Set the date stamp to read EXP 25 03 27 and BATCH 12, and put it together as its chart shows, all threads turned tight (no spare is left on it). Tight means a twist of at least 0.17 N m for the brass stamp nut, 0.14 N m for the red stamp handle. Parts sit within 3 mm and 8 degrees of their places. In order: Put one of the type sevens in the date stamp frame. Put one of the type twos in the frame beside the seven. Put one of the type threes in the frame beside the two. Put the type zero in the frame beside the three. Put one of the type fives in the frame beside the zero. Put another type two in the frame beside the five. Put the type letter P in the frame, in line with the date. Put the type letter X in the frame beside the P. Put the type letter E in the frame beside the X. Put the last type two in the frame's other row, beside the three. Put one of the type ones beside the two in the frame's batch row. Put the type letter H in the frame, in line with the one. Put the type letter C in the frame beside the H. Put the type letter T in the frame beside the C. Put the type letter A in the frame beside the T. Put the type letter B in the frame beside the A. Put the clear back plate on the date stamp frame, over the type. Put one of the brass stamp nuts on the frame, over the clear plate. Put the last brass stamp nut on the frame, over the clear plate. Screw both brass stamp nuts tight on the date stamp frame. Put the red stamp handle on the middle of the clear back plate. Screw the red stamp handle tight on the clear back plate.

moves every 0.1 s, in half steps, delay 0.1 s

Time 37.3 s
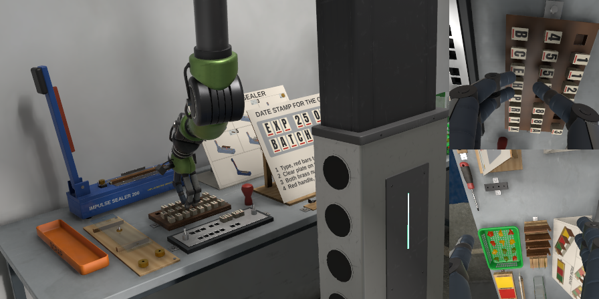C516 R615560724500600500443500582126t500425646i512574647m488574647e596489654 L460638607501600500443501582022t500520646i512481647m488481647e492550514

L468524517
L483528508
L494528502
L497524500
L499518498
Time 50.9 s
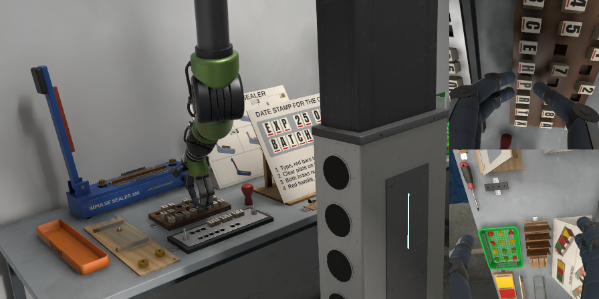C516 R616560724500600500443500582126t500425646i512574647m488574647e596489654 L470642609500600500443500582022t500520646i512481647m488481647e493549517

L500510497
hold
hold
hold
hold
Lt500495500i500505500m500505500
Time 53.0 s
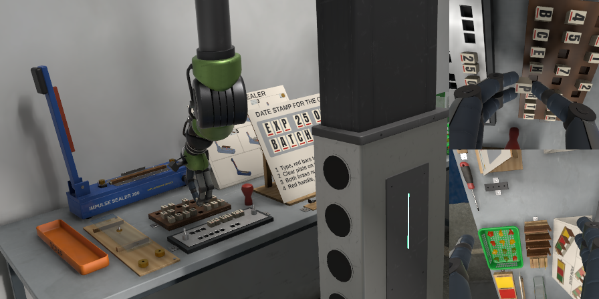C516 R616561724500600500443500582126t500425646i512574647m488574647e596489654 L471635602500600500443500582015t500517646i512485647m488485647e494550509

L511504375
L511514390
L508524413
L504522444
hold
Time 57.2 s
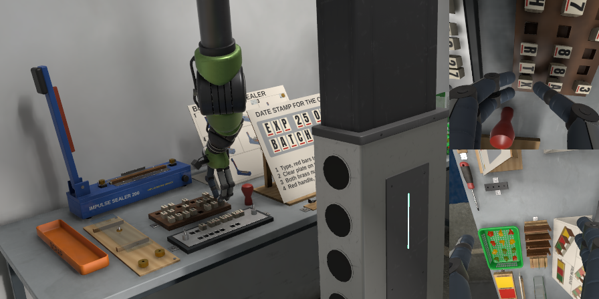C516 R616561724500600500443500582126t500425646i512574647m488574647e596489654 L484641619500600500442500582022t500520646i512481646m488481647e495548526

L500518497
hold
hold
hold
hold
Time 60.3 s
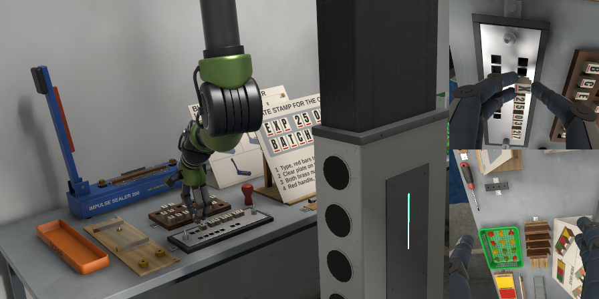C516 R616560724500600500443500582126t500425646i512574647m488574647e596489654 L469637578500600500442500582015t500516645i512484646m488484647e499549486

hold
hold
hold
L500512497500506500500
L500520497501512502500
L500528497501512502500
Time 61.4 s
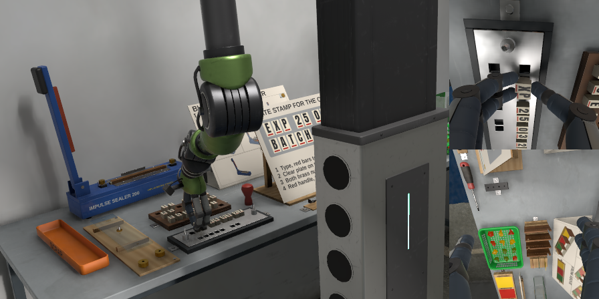C516 R615560724500600500443500582126t500425646i512574647m488574647e596489654 L469643577500600500447500585015t500516645i512484646m488484647e499549487

hold
hold
hold
Lt500499500i500501500m500502499
L500504497t500499500i500500501m500500501
Lt500501500i500498500m500498500
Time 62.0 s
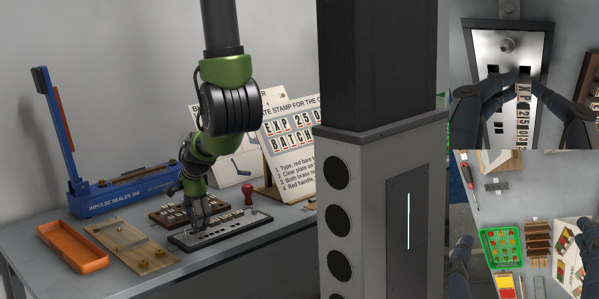C516 R616560724500600500443500582126t500425646i512574647m488574647e596489654 L469644577500600500447500585015t500516645i512484646m488484647e499549488

Lt500503500i500497500m500497500
L499500498
L499496498i500499500
L499484498
L498472501
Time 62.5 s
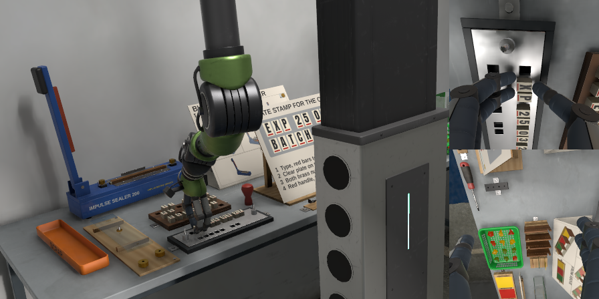C516 R616560724500600500443500582126t500425646i512574647m488574647e596489654 L469644577500600500447500585021t500519645i512481647m488481647e499549488

L490466523
L480466549500498500500
L470474579500494500500
L462484598
L462496604500492500500
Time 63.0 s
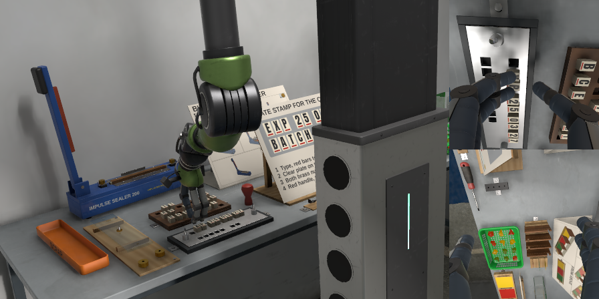C516 R616560724500600500443500582126t500425646i512574647m488574647e596489654 L467638583500600500447500585021t500520645i512481647m488481647e498550491

L463506595
L469512575500494500500
L478516553
L488522530
L495528514
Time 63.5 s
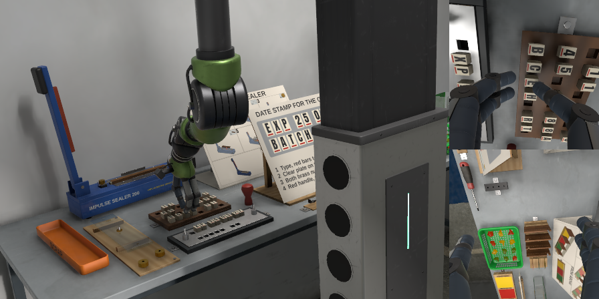C516 R615561724500600500443500582126t500425646i512574647m488574647e596489654 L461639600500600499443500582021t500520645i512481647m488481647e493550508

L498530504
L498526501
L499518498
hold
hold
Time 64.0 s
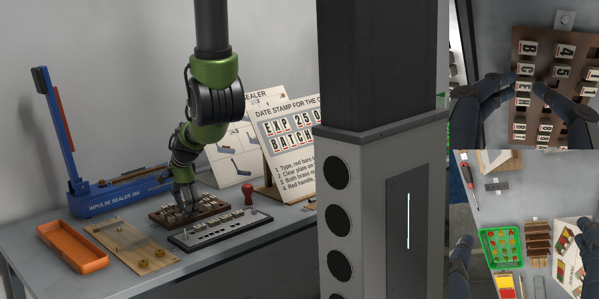C516 R616561724500600500443500582126t500425646i512574647m488574647e596489654 L460643602500600500443500582021t500520645i512481647m488481647e492550513

hold
L500502497
hold
Lt500496500i500505500m500506500
Lt500495500
L499502496t500495500i500506500m500506500
Lt500499499i500502499m500502499
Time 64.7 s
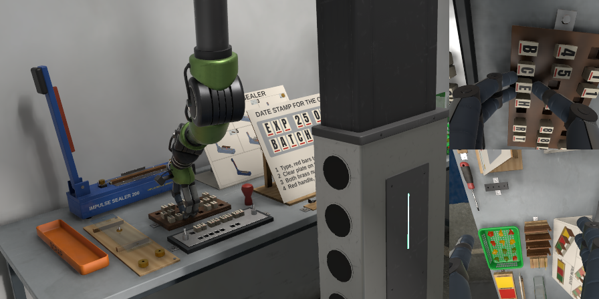C516 R616561724500600500443500582126t500425646i512574647m488574647e596489654 L460644602500600500443500582016t500517646i512484647m488484647e492550513

Lt500496498i500504498m500504498
hold
L500500497i500503499m500503499
L500490497m500502499
L500478497
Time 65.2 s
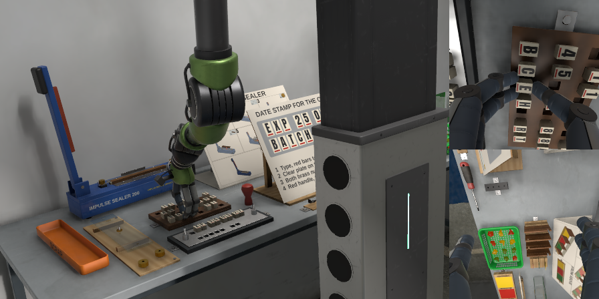C516 R616560724500600500443500582126t500425646i512574647m488574647e596489654 L460644602500600500443500582015t500517645i512485647m488486647e492550513

L500464497
L501456494
L502460480
L506468462
L513480432
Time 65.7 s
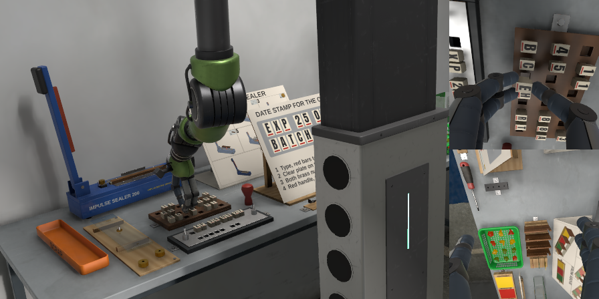C516 R616560724500600500443500582126t500425646i512574647m488574647e596489654 L460638601500600500443500582014t500517645i512485647m488486647e493550509

L519488407
L522496389
L523504383
L521516397
L517524418
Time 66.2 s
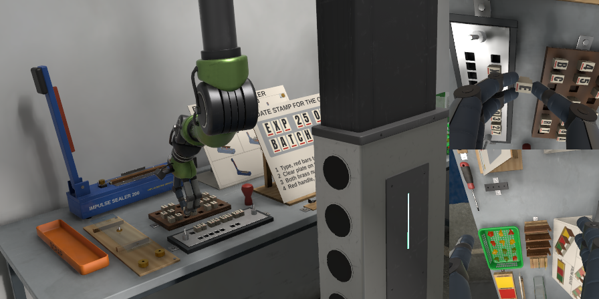C516 R616560724500600500443500582126t500425646i512574647m488574647e596489654 L463635585500600500443500582014t500517645i512484647m488486646e498550493

L511522449
L505516471
L502508486
hold
hold
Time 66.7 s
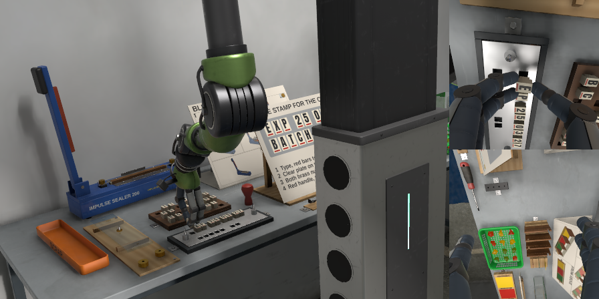C516 R615560724500600500443500582126t500425646i512574647m488574647e596489654 L466638575500600500443500582014t500517645i512484647m488486646e501549485

hold
L500510497
L500520497500498500500
L500526497
L500528497
L500524500
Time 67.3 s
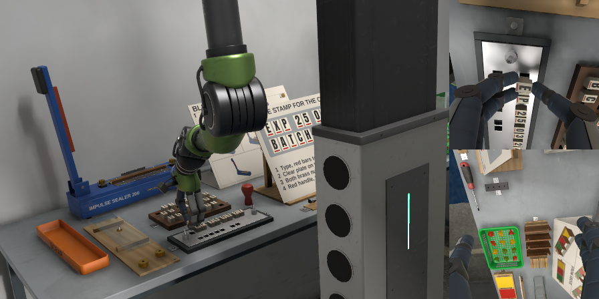C516 R616560724500600500443500582126t500425646i512574647m488574647e596489654 L466640575500600499442500582014t500517645i512484647m488486646e501549486

L500522497
hold
hold
hold
Li500504499m500500501
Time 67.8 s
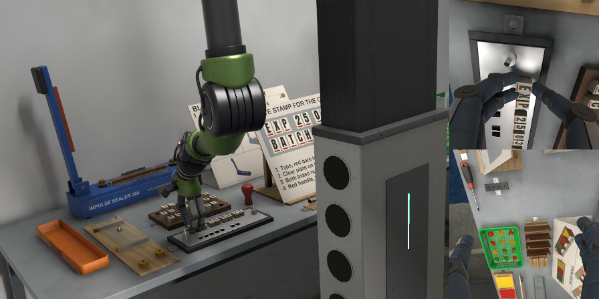C516 R616560724500600500443500582126t500425646i512574647m488574647e596489654 L466643575500600500442500582014t500517645i512485647m488486646e500549487

hold
hold
L499508498t500498500i500502499m500501500
L499506498t500501500i500501500
Lt500502500i500499500m500500499
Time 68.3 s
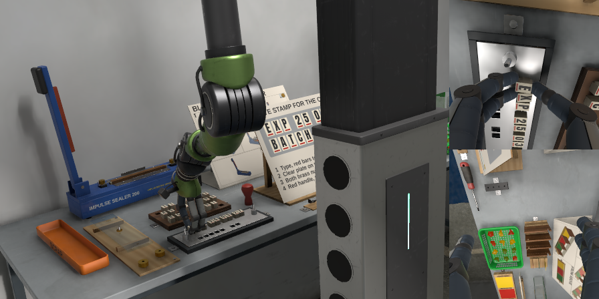C516 R615560724500600500443500582126t500425646i512574647m488574647e596489654 L466644575500600500442500582015t500517645i512484647m488485647e500549487

Lt500503500i500497500m500498499
L500500497
L500496497t500501500
L500486497m500498500
L500474503
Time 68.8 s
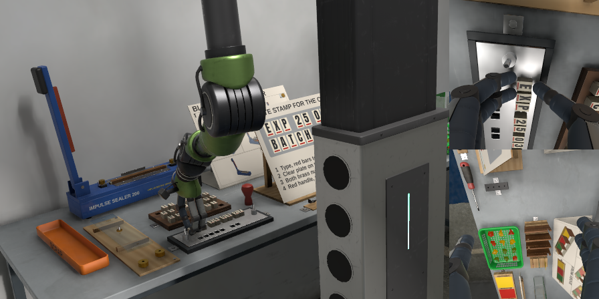C516 R616560724500600500443500582126t500425646i512574647m488574647e596489654 L466644575500600500442500582020t500520645i512482647m488483646e500549487

L495466526
L490466559
L484474594m500499500
L480486617
L478494631
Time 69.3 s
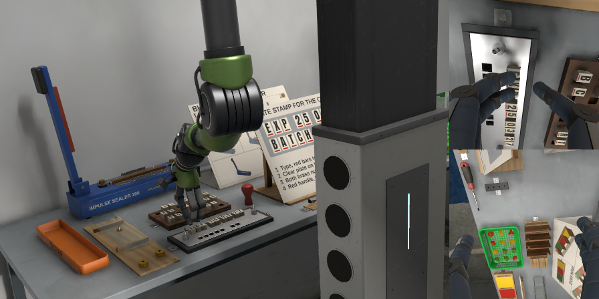C516 R616560724500600500443500582126t500425646i512574647m488574647e596489654 L465638581500600500442500582021t500520645i512481647m488482646e499550491

L479498638502500499500
L477498640
L479498638
L480500630
L481504616
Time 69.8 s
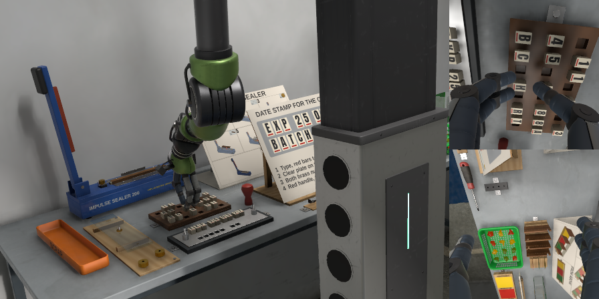C516 R615561724500600500443500582126t500425646i512574647m488574647e596489654 L461638607500600500442500582022t500520645i512481647m488481646e492550515

L486510592
L489516567
L492524539
L496530518
L498530504
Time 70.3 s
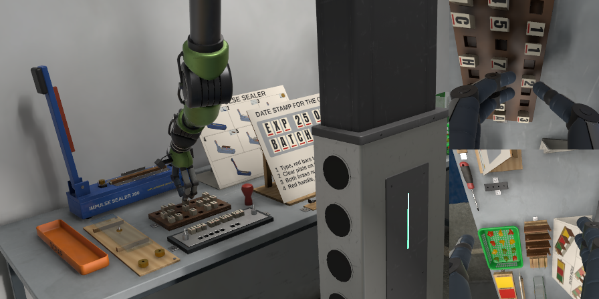C516 R615561724500600500443500582126t500425646i512574647m488574647e596489654 L458640625500600500442500582022t500520645i512481647m488481646e487544536

L500526500
hold
hold
hold
hold
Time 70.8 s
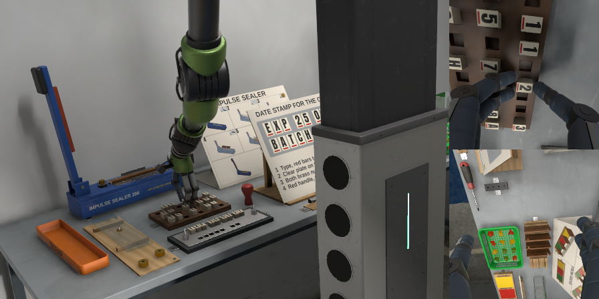C516 R616561724500600500443500582126t500425646i512574647m488574647e596489654 L458644626500600500442500582022t500520645i512481647m488481646e486542540

hold
Lt500495500i500506499m500504500
L499502498
Lt500495500i500506500
Lt500501500i500500499m500504501
Lt500498499i500502499m500501500
Lt500496498i500504498m500501499
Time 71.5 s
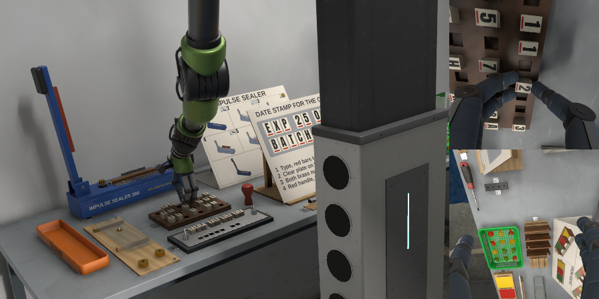C516 R616561724500600500443500582126t500425646i512574647m488574647e596489654 L458644626500600500442500582016t500517646i512484647m488484647e485542541

L498496497i500504499
L498486497m500501499
L500472497
L500458497
L507456489
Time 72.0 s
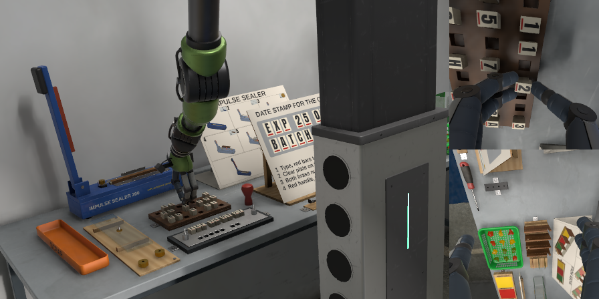C516 R615561724500600500443500582126t500425646i512574647m488574647e596489654 L458642626500600500442500582015t500516645i512484647m488484646e486543539

L517462479
L534474459500502500500
L550482441
L566490423
L578496408
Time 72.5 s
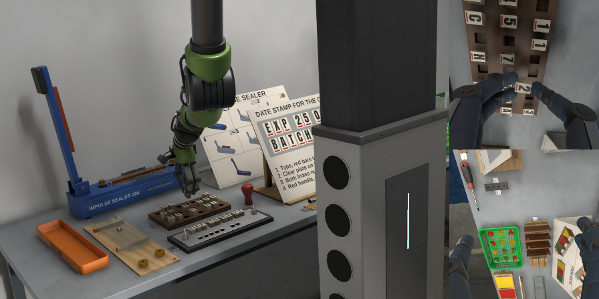C516 R616561724500600500443500582126t500425646i512574647m488574647e596489654 L461635622500600500443500582015t500516645i512484647m488484646e489547529

L586500399
L590502397
L590502394
L590502394
L588504395
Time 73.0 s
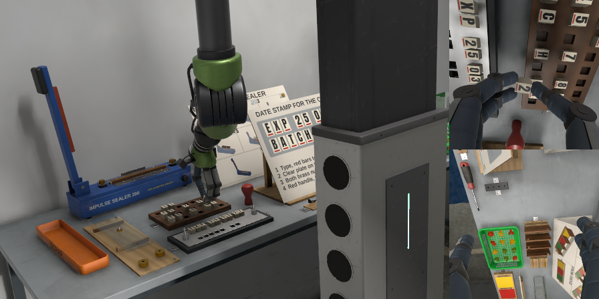C516 R616560724500600500443500582126t500425646i512574647m488574647e596489654 L477635604500600501443499582015t500516645i512484647m488484646e494550508

L585506401
L575512414
L560520430
L542524450
hold
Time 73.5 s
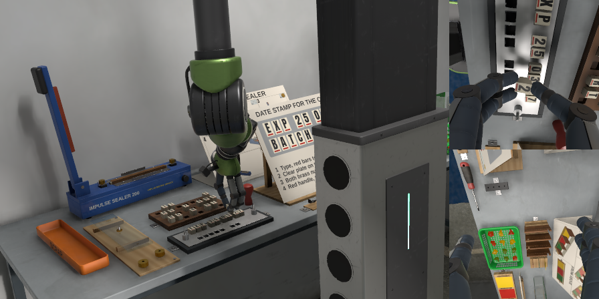C516 R616560724500600500443500582126t500425646i512574647m488574647e596489654 L493636587500600501443499582015t500516645i512484647m488484646e494550492

hold
hold
hold
hold
L502510496500494500500
L502520496500488500500
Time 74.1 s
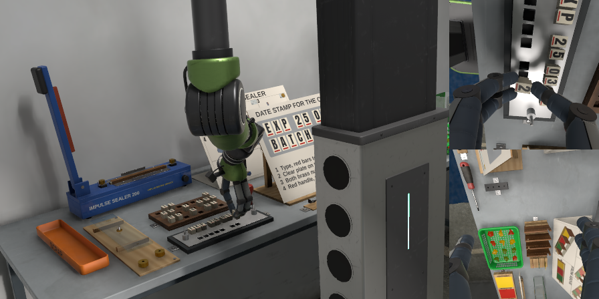C516 R615560724500600500443500582126t500425646i512574647m488574647e596489654 L496638583500600500443500582015t500516645i512484647m488484646e493550490

L502526496500488500500
L502528499
L499526498
L500522497
hold
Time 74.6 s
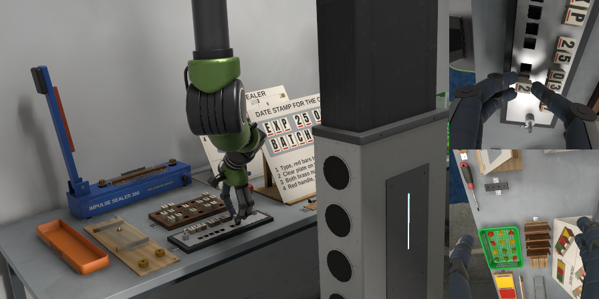C516 R616561724500600500443500582126t500425646i512574647m488574647e596489654 L496642583500600500438500579015t500516645i512484647m488484646e493550492

L500510497
hold
hold
hold
hold
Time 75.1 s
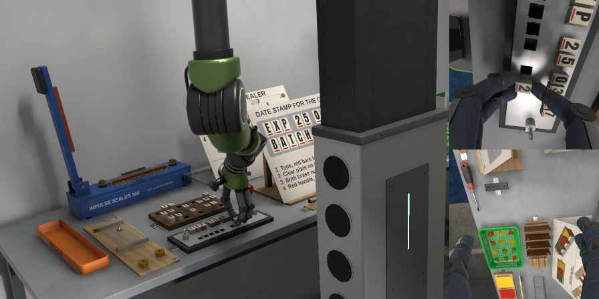C516 R615560724500600500443500582126t500425646i512574647m488574647e596489654 L496644583500600500438500579015t500516645i512484647m488484646e493550493

Lt500499500i500502500
Lt500501500i500501500m500501500
Lt500502500i500499500m500498500
Lt500502500i500498500m500497500
hold
L499498498m500499500
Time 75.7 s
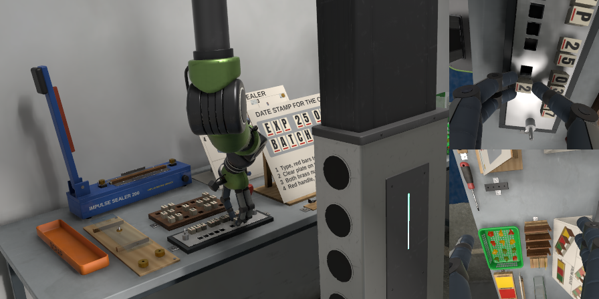C516 R616560724500600500443500582126t500425646i512574647m488574647e596489654 L496644583500600500438500579018t500518645i512483647m488483646e493550493

L499486498i500498500
L496472501
L477466513t500501500
L453466531m500499500
L425476551500502500500
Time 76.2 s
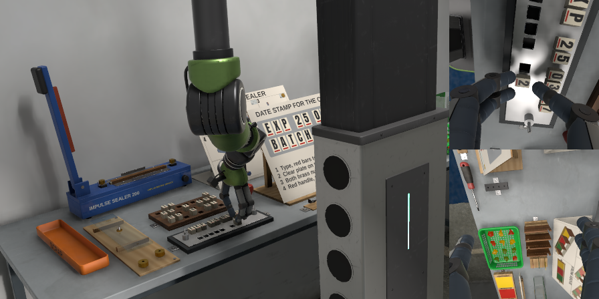C516 R616560724500600500443500582126t500425646i512574647m488574647e596489654 L496641584500600500438500579021t500519645i512481647m488482646e493550492

L406486568
L395494577500504500500
L389498579501504502500
L388498580501504502500
L388500580501504502500
